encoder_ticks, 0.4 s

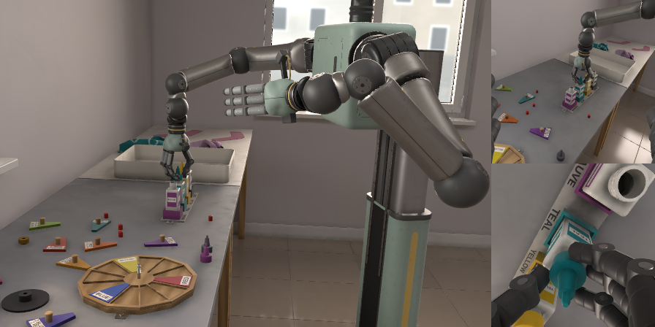R joints 82 57 -100 90 -74 -4 101, 524 -380 133, 0 0 -100, 93 38 0, 31, tips 0 -29 146, 23 6 144, 0 19 150, -23 6 144. L joints -16 47 47 136 -69 38 157, 379 225 462, 33 -93 -16, -94 -34 4, 126, tips 0 76 145, 23 -74 147, 0 -74 147, -23 -74 147. Torso joints 845. Base. Camera 630 1355 585, -19 -95 -23, -98 19 4
2984,2692,912,3067,1209,2000,3193,31,0,-29,146,23,6,144,0,19,150,-23,6,144,1870,2578,2581,3597,1260,2484,3839,126,0,76,145,23,-74,147,0,-74,147,-23,-74,147,845,0,0,2048

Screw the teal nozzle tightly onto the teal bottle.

2984,2691,912,3066,1209,2000,3193,50,0,-38,145,23,28,146,0,31,147,-23,28,147,1870,2578,2581,3597,1260,2484,3839,126,0,76,145,23,-74,147,0,-74,147,-23,-74,147,845,0,0,2048
